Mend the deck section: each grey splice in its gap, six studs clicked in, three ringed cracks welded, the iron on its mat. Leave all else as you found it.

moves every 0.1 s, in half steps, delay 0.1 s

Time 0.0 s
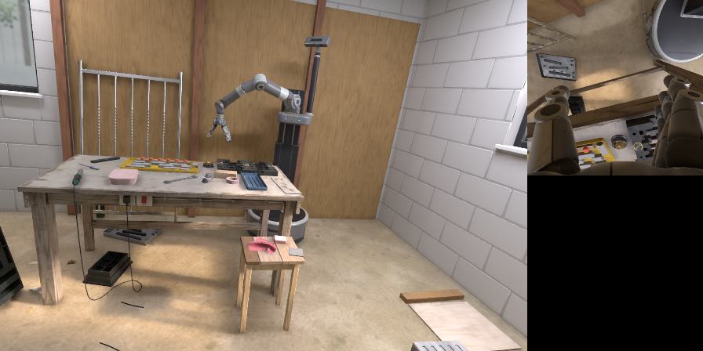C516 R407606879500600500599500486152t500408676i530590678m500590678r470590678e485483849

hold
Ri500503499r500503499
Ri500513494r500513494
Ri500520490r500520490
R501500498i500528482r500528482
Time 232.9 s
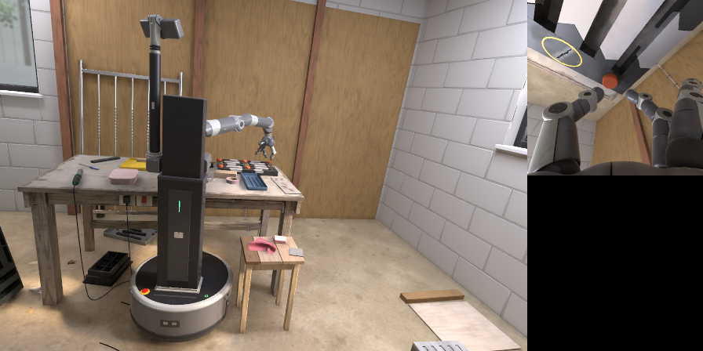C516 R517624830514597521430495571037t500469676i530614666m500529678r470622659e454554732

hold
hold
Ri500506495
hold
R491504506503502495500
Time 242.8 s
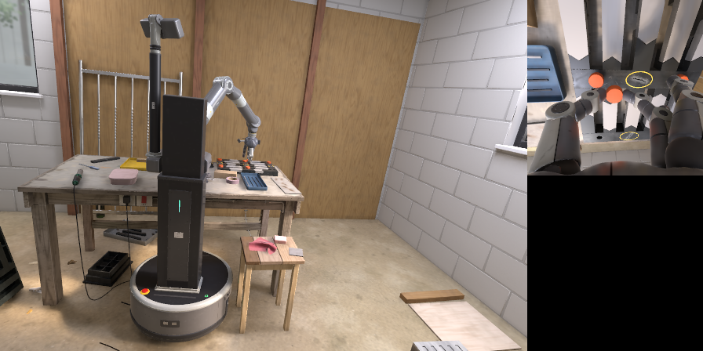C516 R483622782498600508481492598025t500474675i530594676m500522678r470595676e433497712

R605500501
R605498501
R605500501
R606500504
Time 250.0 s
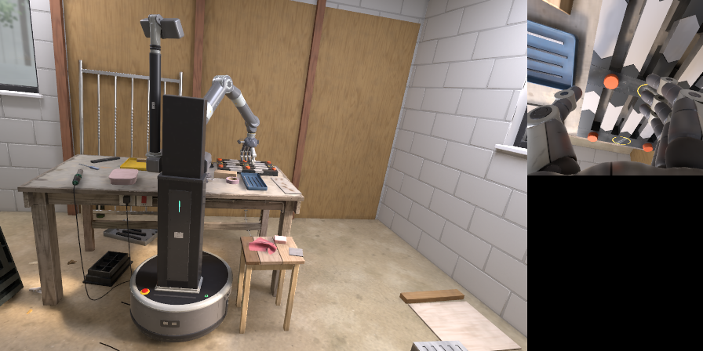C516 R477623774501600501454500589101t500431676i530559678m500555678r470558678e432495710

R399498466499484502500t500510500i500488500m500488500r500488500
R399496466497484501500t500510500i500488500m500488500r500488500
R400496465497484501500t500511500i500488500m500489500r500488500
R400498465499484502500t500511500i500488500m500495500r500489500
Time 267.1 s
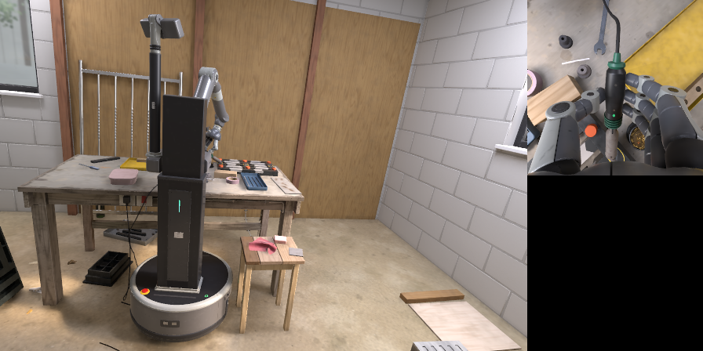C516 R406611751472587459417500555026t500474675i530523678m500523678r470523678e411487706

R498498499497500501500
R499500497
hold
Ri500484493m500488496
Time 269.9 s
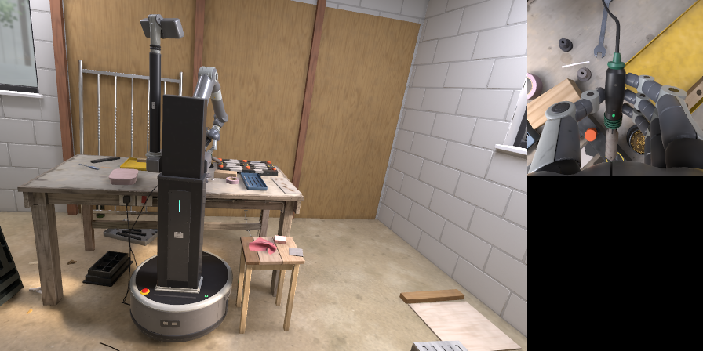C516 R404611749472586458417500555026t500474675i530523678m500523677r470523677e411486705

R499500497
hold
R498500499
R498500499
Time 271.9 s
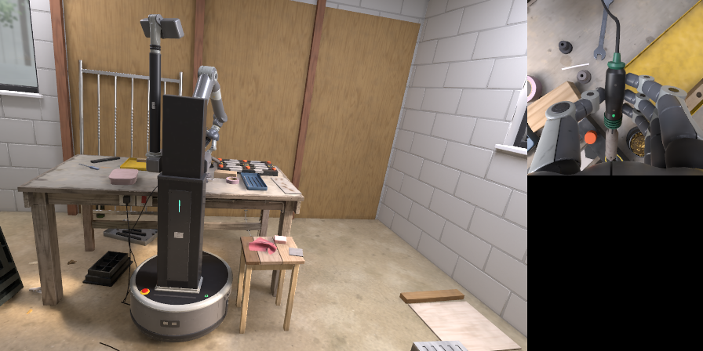C516 R403611748472586458417500555026t500474675i530523678m500523677r470522677e410485704

R499500497
hold
R499498497
hold
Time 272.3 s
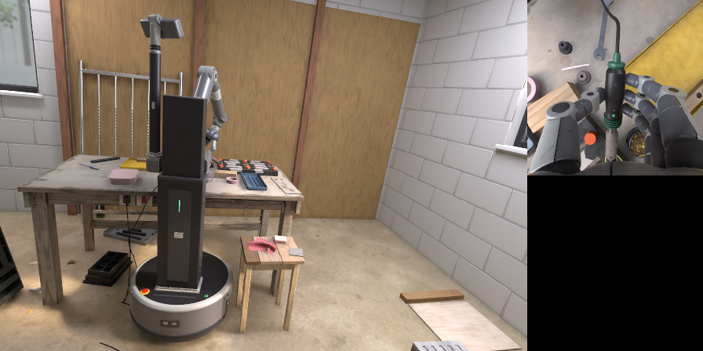C516 R403611747472586458417500555026t500474675i530523678m500523677r470522677e410485704

R498500499m500489497r500486495
R498500499
hold
hold
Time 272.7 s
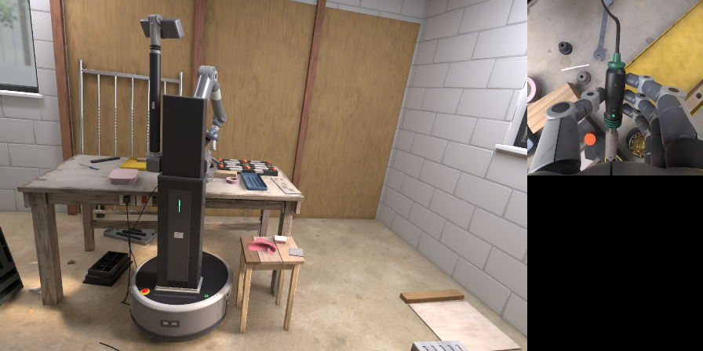C516 R403611747472586458417500555026t500474675i530523678m500523677r470522677e410485704

R500500500499500502500
hold
R499500497
hold
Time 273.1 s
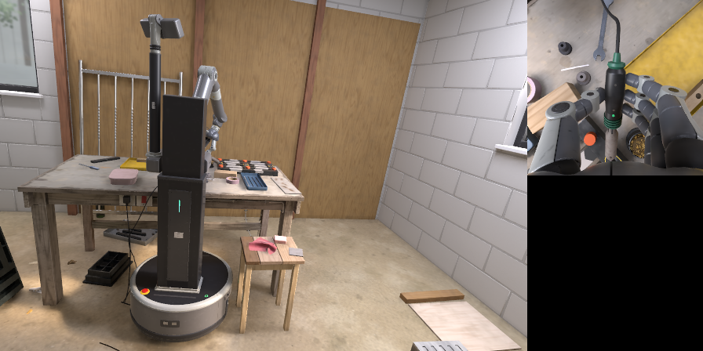C516 R403611747472586458417500555026t500474675i530523678m500523677r470522677e410485704

hold
hold
R498500499
hold
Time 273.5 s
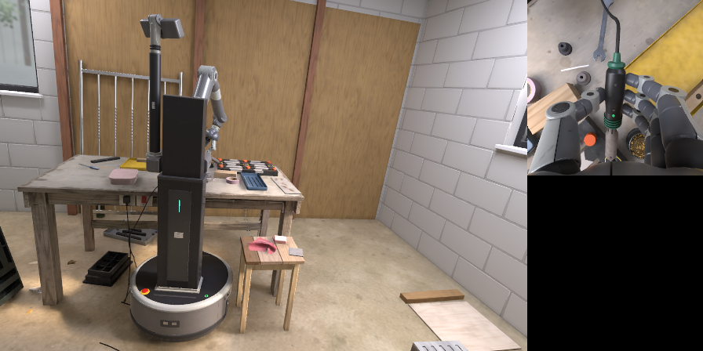C516 R403611747472586458417500555026t500474675i530523678m500523677r470522677e410485704

hold
R499498497
hold
hold
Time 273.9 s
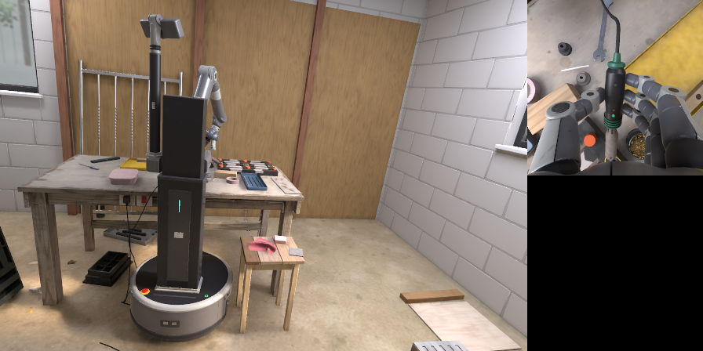C516 R402611746472586458417500555026t500474675i530523678m500523677r470522677e410485704

R498500499
hold
R499500497
hold
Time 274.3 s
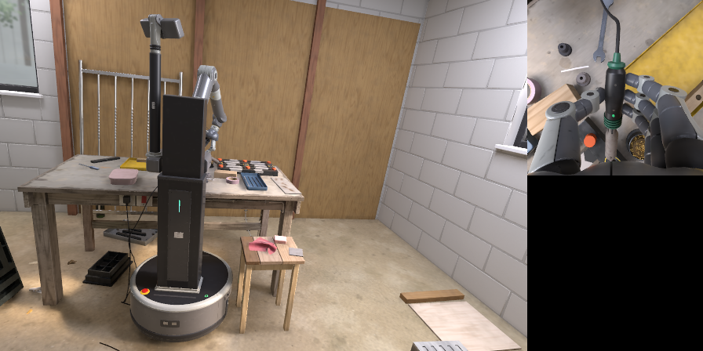C516 R402611746472586458417500555026t500474675i530523678m500523677r470522677e410484704

hold
R498500499
hold
hold
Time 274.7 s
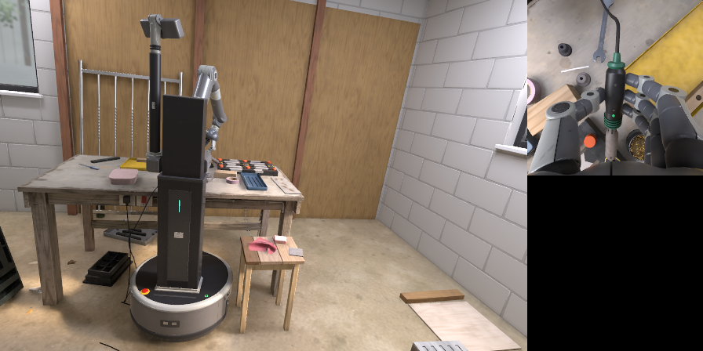C516 R402611746472586458417500555026t500474675i530523678m500523677r470522677e410484703

R499498497
hold
hold
R500500500
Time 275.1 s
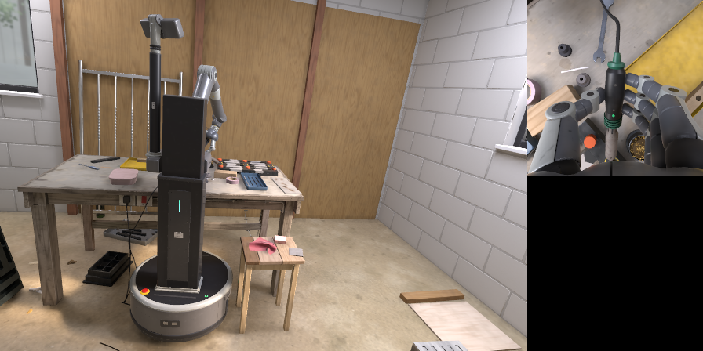C516 R402611746472586458417500555026t500474675i530523678m500523677r470522677e410484703

R502496501
R515474507
R532456513
R562466521
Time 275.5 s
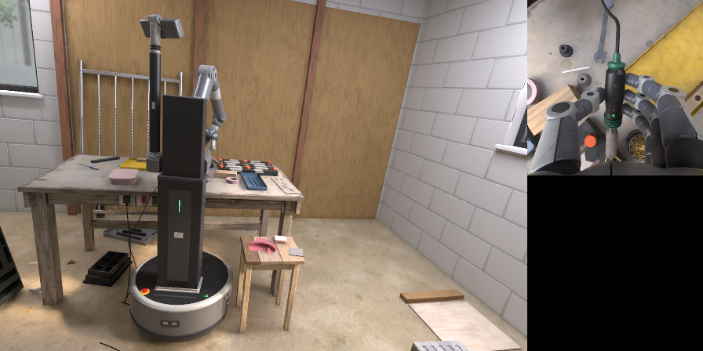C516 R403609746472586458417500555026t500474675i530523677m500523677r470523677e410484702

R586486532
R599498537
R599500537
R597498533
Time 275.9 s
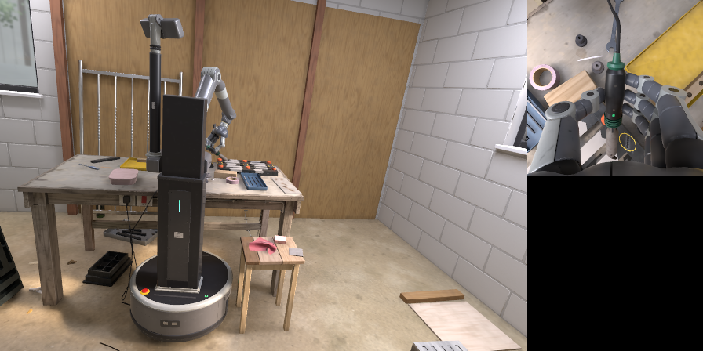C516 R420605752471586458417500555026t500474675i530523677m500523677r470523677e417486705

R596498535
R597500536
R592502533
R575512527e527536528
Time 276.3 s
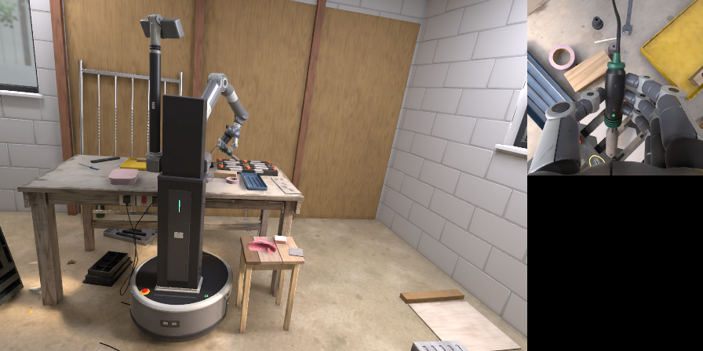C516 R442605760471586457417500555026t500474675i530523677m500523677r470523677e426494712

R551524520
R521528508
R504526498
R498514496
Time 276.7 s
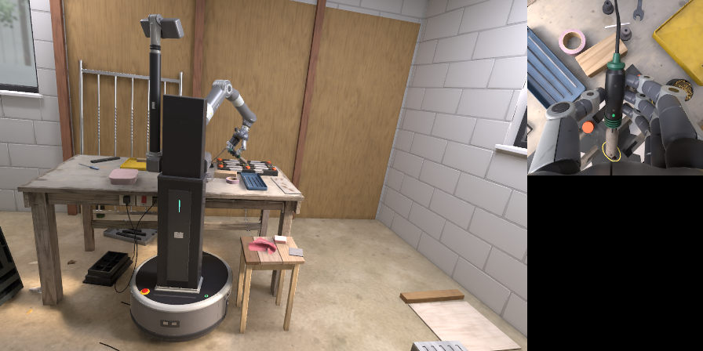C516 R454609764471586457417500555026t500474675i530523677m500523677r470523677e431502718

hold
hold
hold
hold
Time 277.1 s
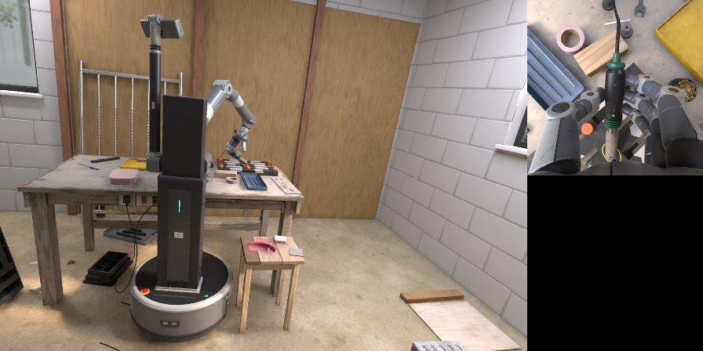C516 R453611764472586458417500555026t500474675i530523677m500523677r470522677e431502718

hold
hold
hold
hold
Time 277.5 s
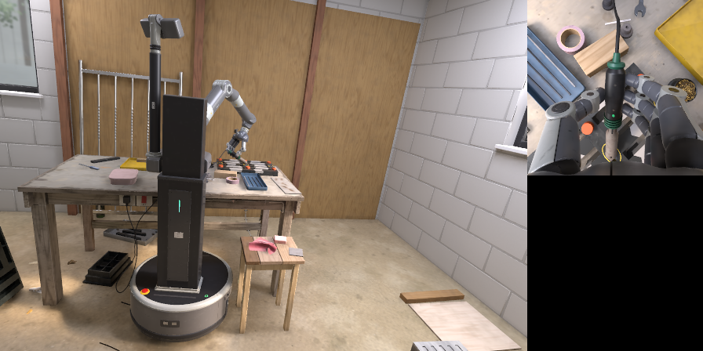C516 R453611763472586458417500555026t500474675i530523677m500523677r470522677e431501718

hold
hold
R499500497
R500500496
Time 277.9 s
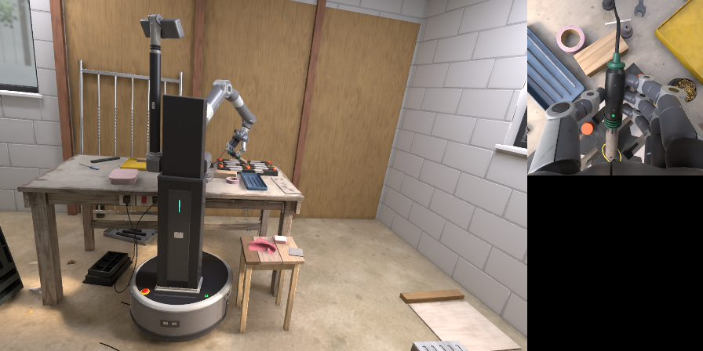C516 R453611763472586458417500555026t500474675i530523677m500523677r470522677e431501718

R500498496
hold
R499500497
hold
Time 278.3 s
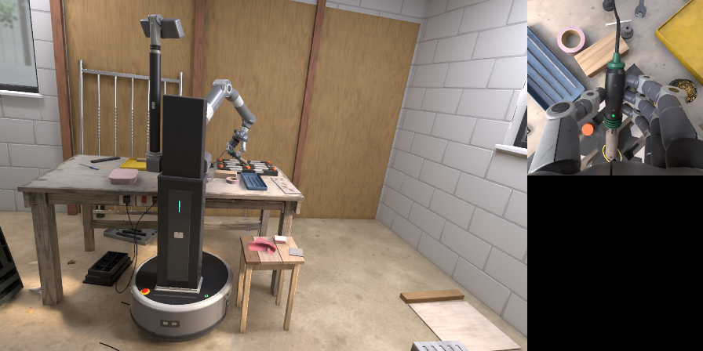C516 R453611763472586458417500555026t500474675i530523677m500523677r470522677e431501718

hold
R499498497
hold
R501500498
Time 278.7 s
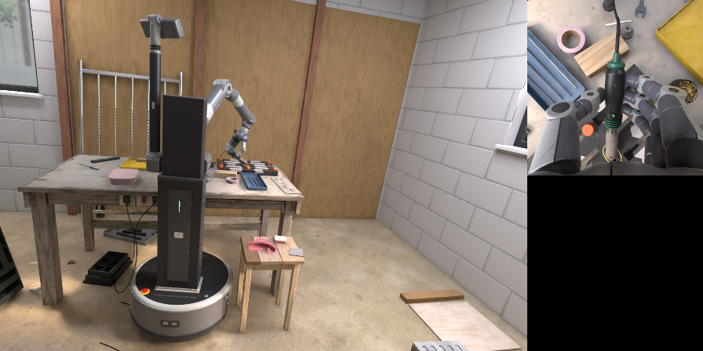C516 R453611762472586458417500555026t500474675i530523677m500523677r470522677e431501717

R501500498
R499500497
R499500497
R499500497
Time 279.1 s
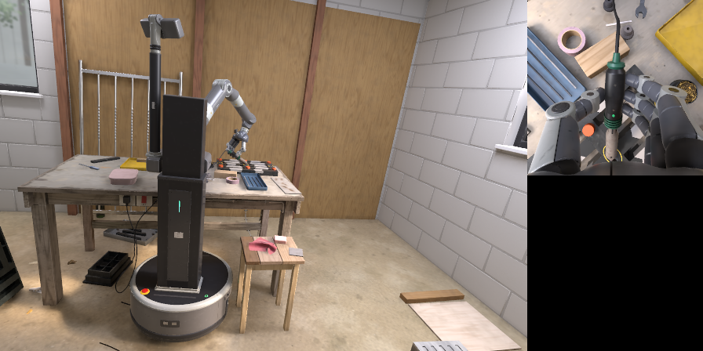C516 R453611762472586458417500555026t500474675i530523677m500523677r470522677e431501717

hold
R499500497
hold
hold
